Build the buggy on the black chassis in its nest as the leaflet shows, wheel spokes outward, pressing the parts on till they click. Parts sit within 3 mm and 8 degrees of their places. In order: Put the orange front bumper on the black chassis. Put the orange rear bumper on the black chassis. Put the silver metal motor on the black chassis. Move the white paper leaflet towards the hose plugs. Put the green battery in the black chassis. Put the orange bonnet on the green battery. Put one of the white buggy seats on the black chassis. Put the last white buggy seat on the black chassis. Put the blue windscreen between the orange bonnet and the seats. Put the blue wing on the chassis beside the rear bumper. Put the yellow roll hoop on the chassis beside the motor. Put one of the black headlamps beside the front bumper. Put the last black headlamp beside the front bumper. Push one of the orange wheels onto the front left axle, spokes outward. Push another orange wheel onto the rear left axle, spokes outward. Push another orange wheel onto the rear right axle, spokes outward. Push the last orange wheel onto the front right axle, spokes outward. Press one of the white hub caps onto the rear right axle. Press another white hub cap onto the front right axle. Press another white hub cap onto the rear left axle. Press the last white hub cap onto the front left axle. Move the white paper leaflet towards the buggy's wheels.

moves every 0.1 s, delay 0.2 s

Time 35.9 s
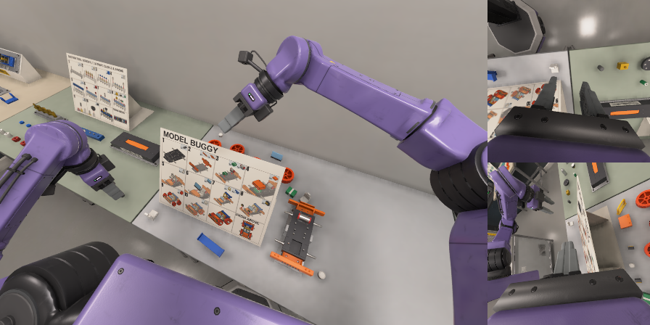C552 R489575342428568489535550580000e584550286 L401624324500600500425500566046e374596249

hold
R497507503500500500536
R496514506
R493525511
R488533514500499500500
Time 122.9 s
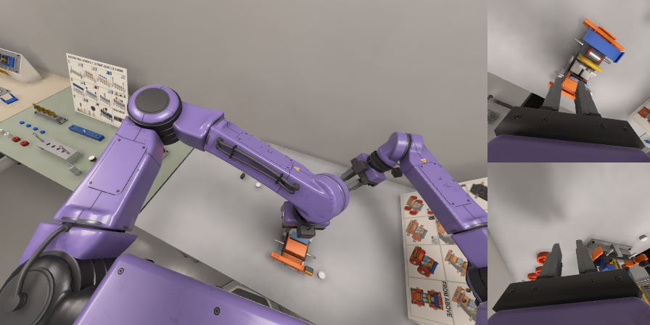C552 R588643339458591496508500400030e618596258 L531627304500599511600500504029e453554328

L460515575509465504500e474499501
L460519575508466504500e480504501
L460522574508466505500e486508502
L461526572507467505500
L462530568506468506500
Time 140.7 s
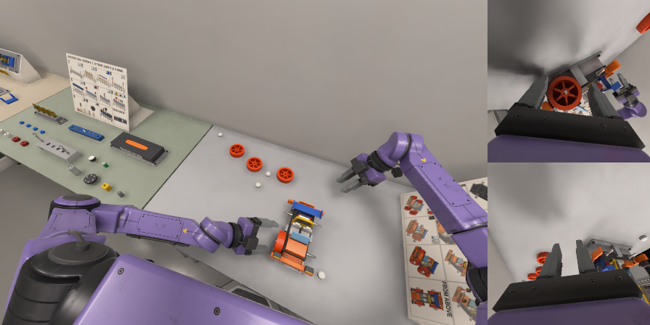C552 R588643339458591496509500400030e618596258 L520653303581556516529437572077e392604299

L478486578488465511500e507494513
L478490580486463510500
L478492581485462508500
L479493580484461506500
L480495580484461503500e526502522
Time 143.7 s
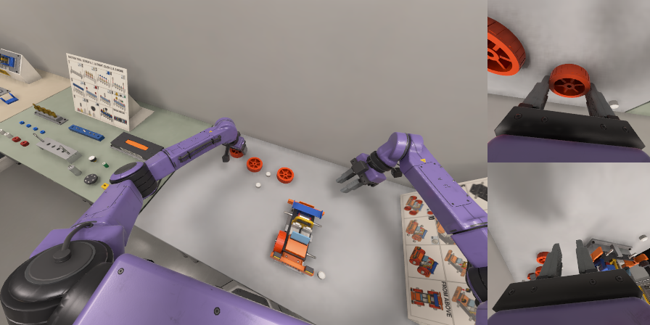C552 R588644339458591496509500400030e618596258 L493664403518591538409500542068e426605321

L500500500500500500490
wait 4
L500488500
L501475497499498501500
L503464483493487507500
L506464466486474514500e523485512
L510471450479463518500
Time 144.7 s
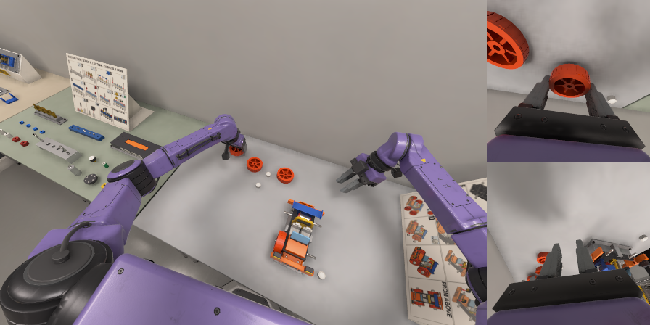C552 R588643339458591496509500400030e618596258 L493657401514592537408499538068e426602322

L513480442474457519500
L515488438470455517500
L517492437467455514500
L519495436466455509500
L523496435465455505500
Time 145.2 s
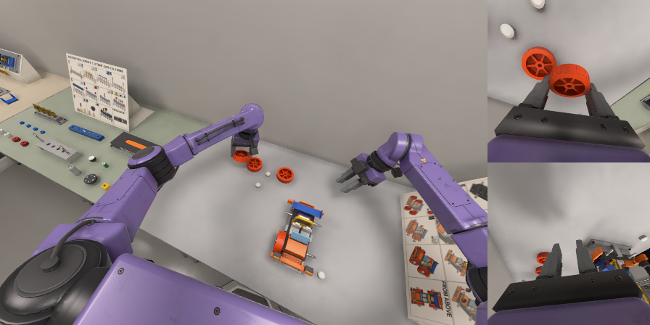C552 R588643339458591496509500400030e617596258 L498648376479598495404478481068e444594327

L526498435465454500500e506489503
L528499436465454495500e486501501
L530501438466453490500e465517497
L532503439466454486500e452533489
L534505441468454482500e441543479
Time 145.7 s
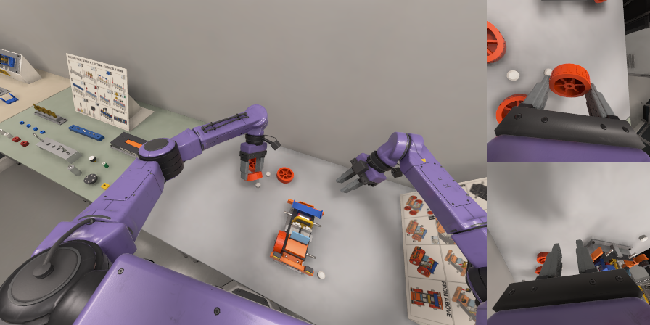C552 R588644339458591496509500400030e617596258 L510648348504579439433457440068e444592328

L535507445471455479500e438547469
L533513452477459479500e446546463
L530517461483466481500e460541461
L527516473490478487500e482530472
L523510483e498519485
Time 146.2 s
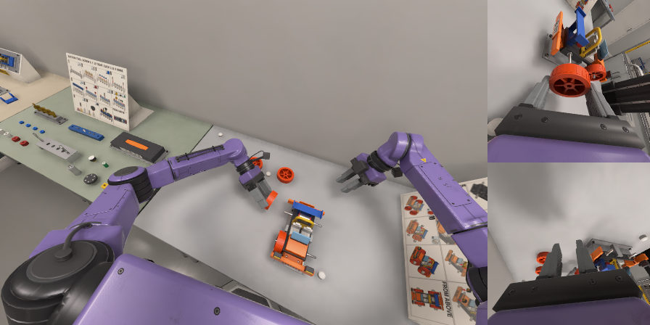C552 R588643339458591496509500400030e618596258 L526653323568538438464443426068e421611315

L516504492e505508496
hold
L502501499
hold
hold
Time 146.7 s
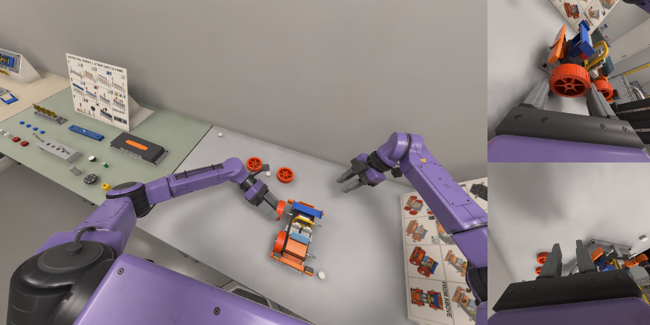C552 R588643339458591496509500400030e617596258 L531655320573535441466443425068e420615312

L501499500
L503499499
L505499499
L505499498
L507499497500499500500
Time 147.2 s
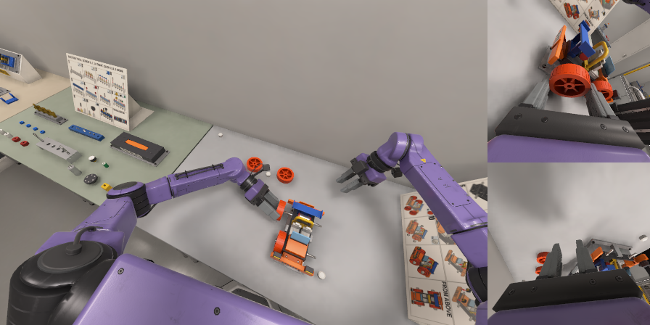C552 R588643339458591496509500400030e617596258 L532655320573535441466443425068e421616312

L509500496
L511500495
L512500495
L512500494
L511500494
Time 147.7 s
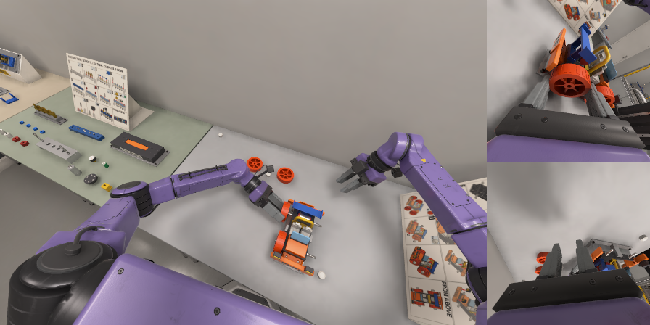C552 R588643339458591496509500400030e618596258 L536655318573535441467443425068e424616313

hold
hold
hold
L499499500
hold
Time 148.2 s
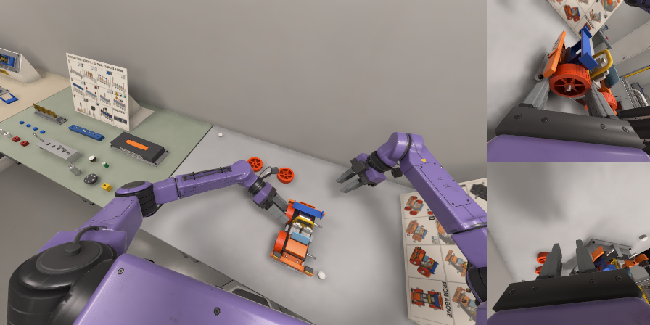C552 R588643339458591496509500400030e618596258 L539655317573535441467443425068e426616313

hold
hold
hold
L500500500500500500510
hold
hold
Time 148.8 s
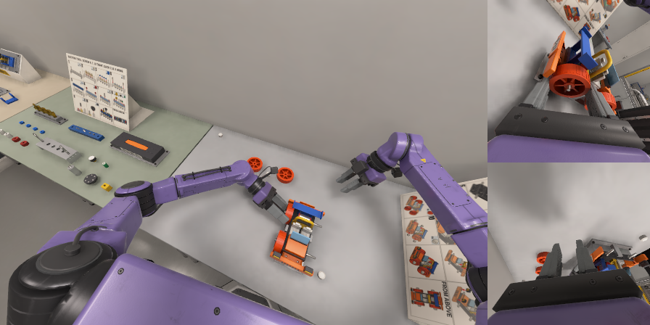C552 R588643339458591496509500400030e618596258 L538655317573535441467443425073e425616313

hold
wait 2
L489500504e493502497
L477499510500502500500e488499497
L461496516502512500500e491491504
L451492518504525500500e505482515
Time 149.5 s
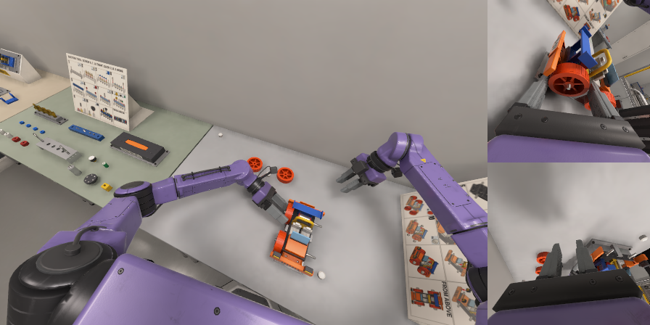C552 R588643339458591496509500400030e617596258 L535655318573535441467443425078e423616312

L448489518506539500500e525476524
L450490517508549500500e545473528
L453491517509555499500
L454493518510558497500e563457527
L454493520509558495500e561449523
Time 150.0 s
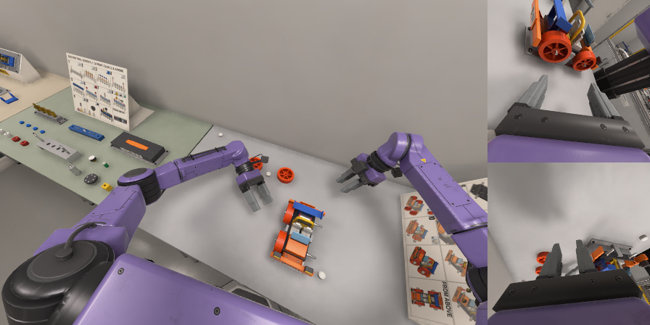C552 R588643339458591496508500400030e618596258 L514651326531541414430449450078e434606321

R498500500500500500540 L454493523508558494500e556445515
R490499505500500500540 L454492526507557493500e546450509
R480499511500500500540 L455492528505557492500e534454504
R464500520500500500525 L456493529503557491500e517461503
R451501528 L457493530501557491500e501468504
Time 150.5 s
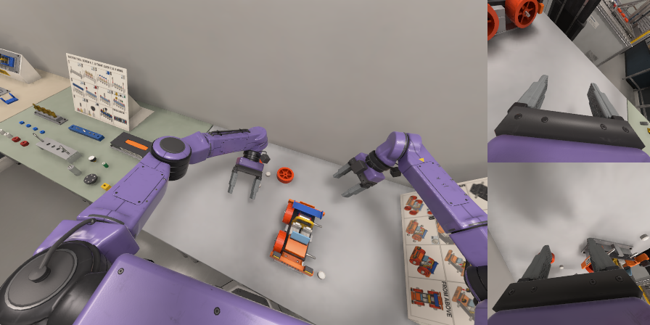C552 R585643341458591496509500400079e616596260 L493649336461553424410461519078e456585328

R440501534 L459494530499557491500e486475505
R436502536 L461494530497557492500e477475505
R435505537 L463494530496558492500
R437508535 L466494530494558493500e460477503
R445512531 L468494530493557494500e453483501
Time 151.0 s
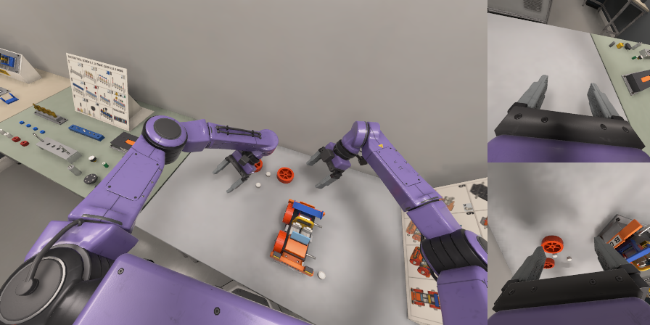C552 R560644355458591496509499400094e600597275 L475646349424561477453473584078e450573330

R455516525501500500500 L470495530492557496500e445492497
R473521516 L472495528491556498500
R487521508e483503505 L473495527491556499500e421524482
R498515502e493506500 L473494526491555501500e418526472
R501507500 L474494525492554503500
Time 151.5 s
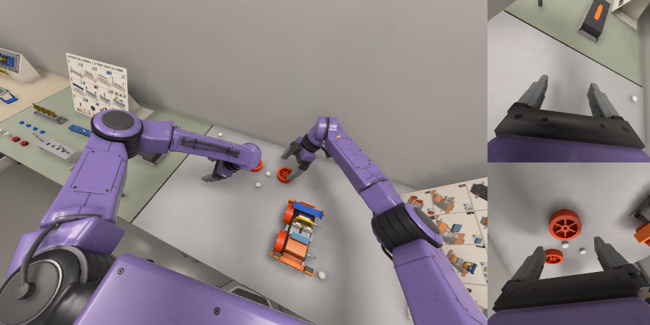C552 R542652365458591495509499400094e582596285 L462644362435567535535487593078e423573328

L477494522493550505500
L481495519495545505500
L486497514496535504500
L490498510498525503500
L495499506499514502500
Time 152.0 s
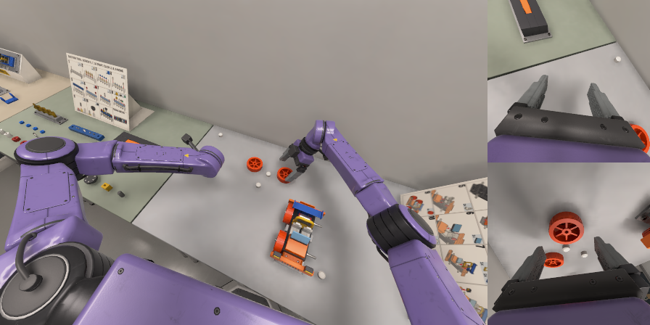C552 R542654365458591496509500400094e582598285 L452641371469570564589498546078e394576312

hold
hold
hold
hold
R500506500500500500491
R500512500
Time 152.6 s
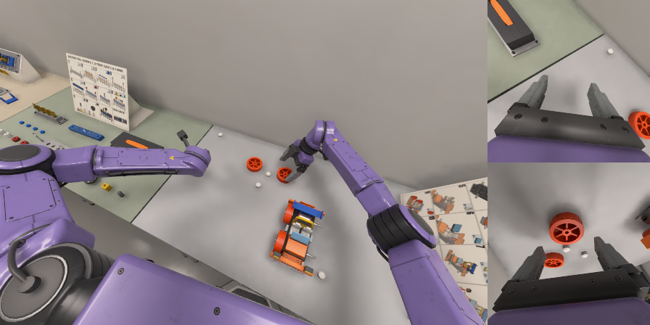C552 R542654365458591496509500400094e581598285 L451641373475570567594500534078e390575308

R500520500
R500522500
R500521499
R500516499
R500509500
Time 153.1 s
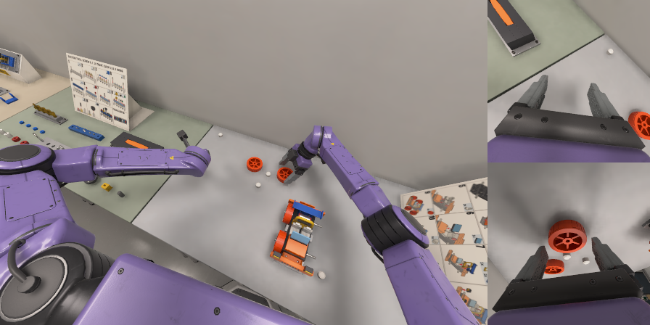C552 R543661365458591496509500400085e578600285 L451641373475570567594500534078e390575308

R500503500500500500460
R500500500500500500460
R500499500500500500460
R500500500500500500490
R500500500500500500490
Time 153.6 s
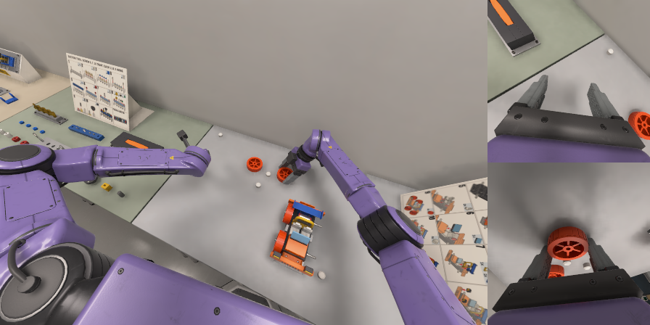C552 R542664365458591496509500400068e577600285 L451641373475570567594500534078e390575308

R500500500500501500490
hold
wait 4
R500487500
R501473499501498499500
R505452493504493496500
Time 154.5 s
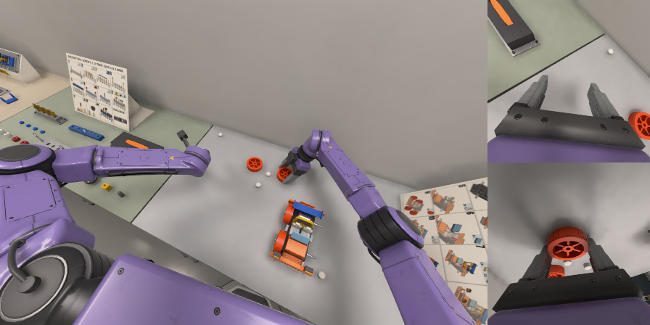C552 R542663365458591496508499400068e578600285 L451641373475570567594500534078e390575308

R511441484507486492500
R520436471514475487500
R527441461520466483500
R531451454527459483500
R531460452530456485500e562491449
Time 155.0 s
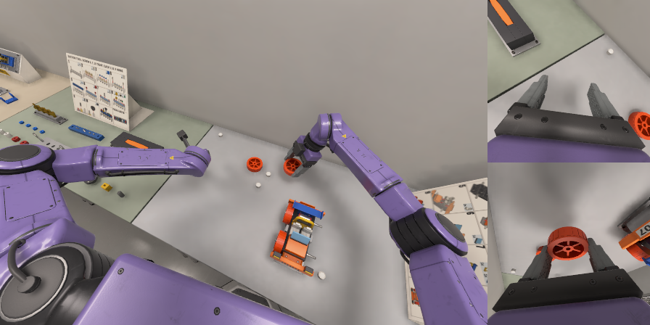C552 R548639357472596503534513407068e598593279 L451641373475570567594500534078e390575308

R529470451533455490500e559500435
R527476452534455496500e554503423
R525483452535455502500
R522489451534455507500
R518496453531458512500e528483405
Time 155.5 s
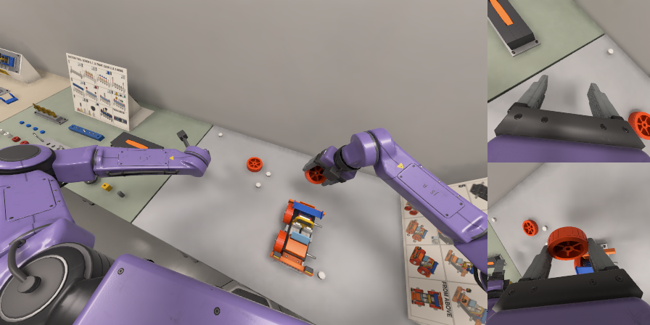C552 R561625336472589535584540464068e624592249 L451641373476570567594500534078e390575308

R515501455528461515500
R514508459524464518500
R514516461521466519500
R514522463518468520500
R512535464515470521500
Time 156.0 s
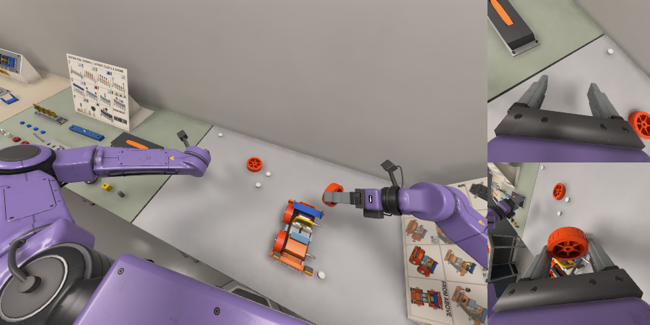C552 R568627316431562538573559536068e631584216 L451641373475570567594500534078e390575309

R510550466512472521500
R506561474508479517500
R502562485505486511500
R494548495502493505500
R487529503
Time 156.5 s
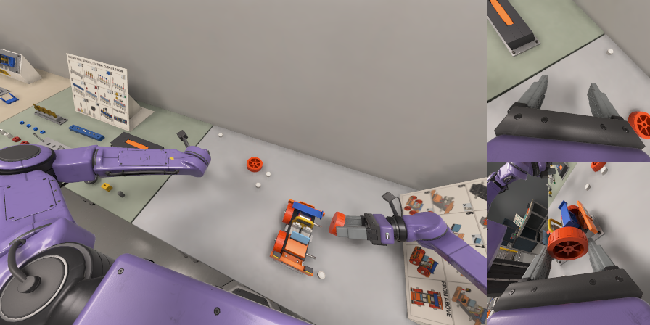C552 R571650302407533514533565568068e628595218 L451641373475570567594500534078e390575308

R487512504
R492503503
hold
hold
hold
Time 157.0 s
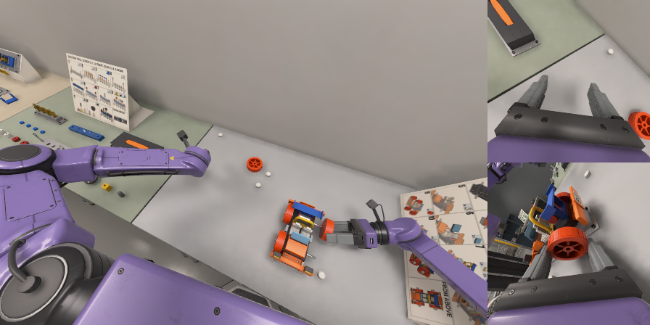C552 R568655303407533513533565569068e627600221 L451641373475570567594500534078e390575308

R499499501
R498499502
R496499502
R496500502
R493500503
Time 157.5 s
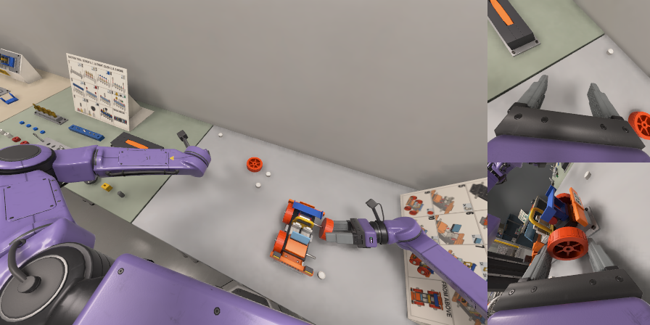C552 R567655304407533513533565569068e627600222 L451641373475570567594500534078e390575308

R491500504
R489500505
R488500506
R488500505
R489500505
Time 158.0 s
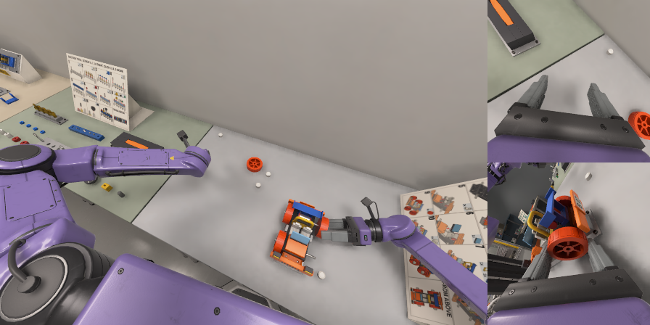C552 R563655306407533513532565569068e626602223 L451641373475570567594500534078e390575308

R493500503
hold
R499500500
R500500499
hold
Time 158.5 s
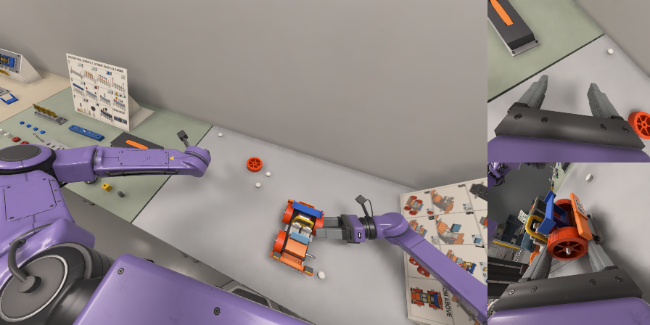C552 R560655307407533513533565569068e625603224 L451641373475570567594500534078e390575309

R501500499
hold
hold
R500500500500500500510
hold
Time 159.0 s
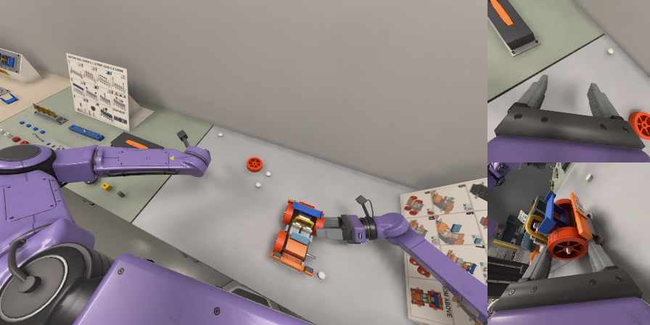C552 R561655307406533513533565569068e625603224 L451641373475570567594500534078e390575308

hold
hold
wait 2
R511500495
R522497490
R528482488500499500500
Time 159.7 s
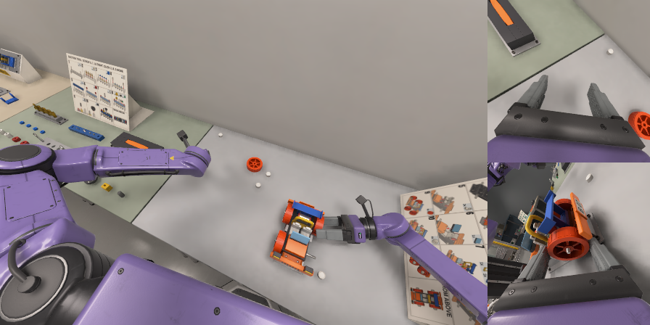C552 R561655307406533513532565569078e626603224 L451641373475570567594500534078e390575308

R524463490500497499500
R511443498499492496500
R498432507498485491517
R484432517498475485500
R477438526499466480500
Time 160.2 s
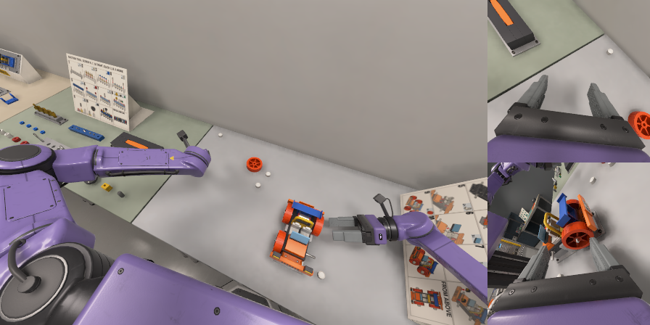C552 R569641304407535508531564570080e629593222 L451641373475570567594500534078e390575309

R471452535501459475500
R468464541504454472500
R465477545509452470500
R465486547513451471500
R465495549517451473500
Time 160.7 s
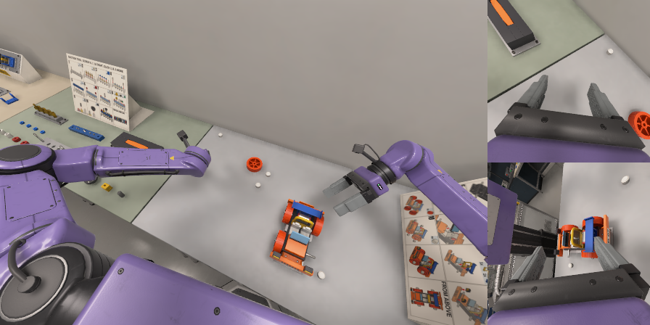C552 R557618319439567458503555584094e618585262 L451641372475570567594500535078e390575308

R466502551520451475500
R466508555524451478500
R465512558526451482500
R463517560528450486500
R460522561530450489500
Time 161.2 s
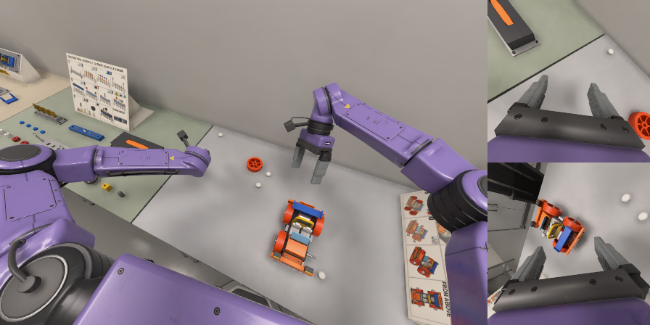C552 R544618339497590457460538584094e581563290 L451642373475570567594500535078e390575308

R458527563532450494500
R455532563532451498500
R453540561531452503500
R453546556528455506500e494542499
R461550544522464507500
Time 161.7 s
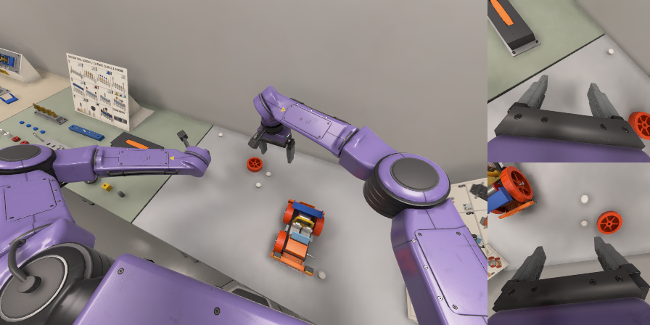C552 R524631369520597516409512539094e563569294 L451641373475570567594500534078e390575309

R472550531516475506500
R484543517510486504500
R492534507
R497519502
hold
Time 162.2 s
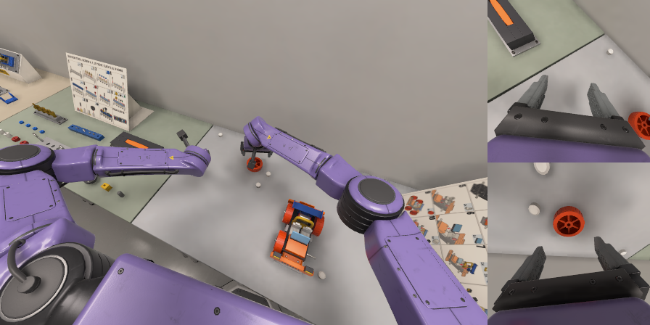C552 R513650382503591541400500506094e559585292 L451641373475570567594500534078e390575308

R499502500
hold
hold
R500506499500500500491
R500512499
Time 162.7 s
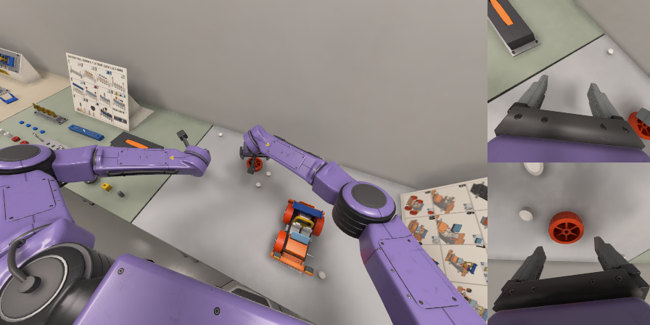C552 R512653382502591542400500505094e558586292 L451641373475570567594500534078e390575308

R500520499
R500523500
R500521499
R500516500
hold
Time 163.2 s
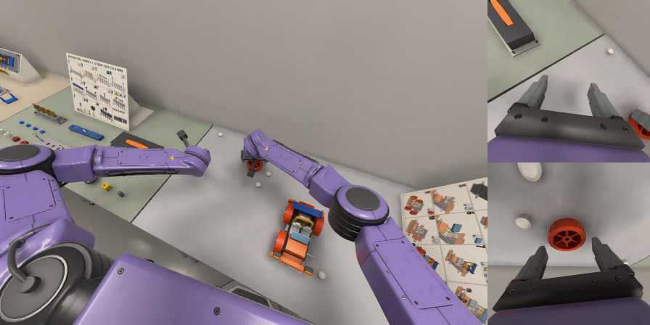C552 R512660382502591542400500505085e555590291 L451641373475570567594500534078e390575308

R501504500500500500460
R500501500500499500460
R500500499500500500460
R500500500500500500490
R500500500500500500490
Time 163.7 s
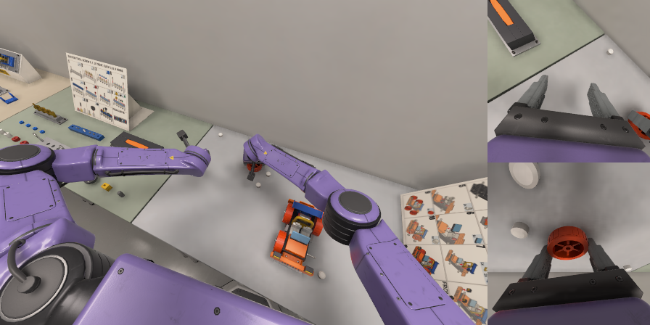C552 R512663382502591542400500504068e554591291 L451641373475570567594500534078e390575308

R501500500500500500490
hold
hold
R500500500
hold
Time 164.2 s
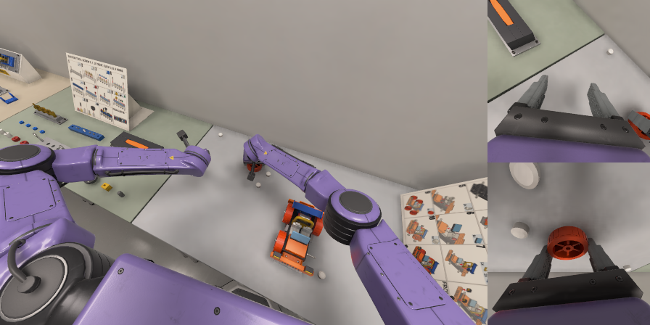C552 R512663382502591542400500505068e555591291 L451641373475570567594500534078e390575308

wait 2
R500488500
R501474499
R505455493498503501500
R510443483494507502500
R519439468488513504500e541465503
R526442455483518506500
